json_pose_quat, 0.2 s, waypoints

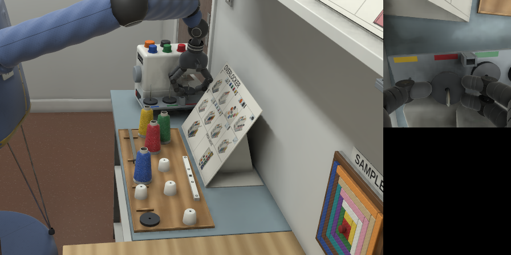R 779 179 104, -6 13 -99, -97 -24 3, 44, tips 0 -35 159, 15 31 160, -15 32 160. Base. Camera 785 -1751 905, 1 90 -45, 100 3 8
{"arm": {"position": [0.779, 0.179, 0.104], "rotation": [0.033, -0.785, 0.615, 0.063], "gripper": 0.044, "thumb": [0.000, -0.035, 0.159], "index": [0.015, 0.031, 0.160], "middle": [-0.015, 0.032, 0.160]}, "base": [0.000, 0.000, 0.000]}

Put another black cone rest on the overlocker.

{"arm": {"position": [0.779, 0.179, 0.074], "rotation": [0.031, -0.785, 0.616, 0.059], "gripper": 0.029, "thumb": [0.000, -0.030, 0.156], "index": [0.015, 0.028, 0.159], "middle": [-0.015, 0.027, 0.159]}, "base": [0.000, 0.000, -0.001]}
